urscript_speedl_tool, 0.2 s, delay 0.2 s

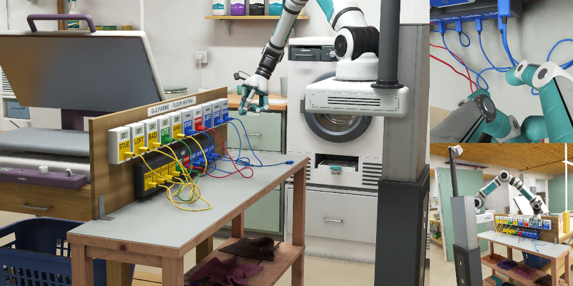R 113 349 2573, -43 87 -22, 88 46 10, 39, tips 0 28 100, 20 -6 147, 16 22 108, -16 22 108, -20 -6 146. Base. Camera 562, 0 18 98, 100 0 0

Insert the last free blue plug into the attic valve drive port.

speedl(in_tool([-0.030, 0.066, -0.030, -0.12, -0.28, -0.63]), a=5)
rq_move(193)
set_thumb([0.000, 0.000, 0.000])
set_index([0.000, 0.000, 0.000])
set_middle([0.000, 0.000, 0.000])
set_ring([0.000, 0.000, 0.000])
set_little([0.000, 0.000, 0.000])
set_base([0.000, 0.000, 0.00])
